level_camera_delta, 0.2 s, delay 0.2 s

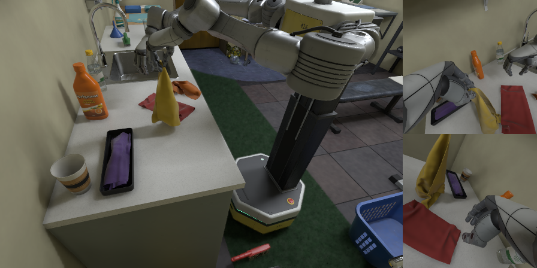R -233 422 921, -3 100 -5, -50 -5 -86, 28, tips 15 29 134, 25 73 135, 7 73 135, -11 73 131. L -128 293 695, -10 95 30, 99 8 6, 0, tips 18 -47 133, 26 -60 136, 6 -57 134, -11 -54 132. Base. Camera 1505, 2 66 75, 100 -3 0

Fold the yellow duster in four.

R500500500t500500500m500500500r500500500 L500500500t501484493i497512495m501503499r500500500
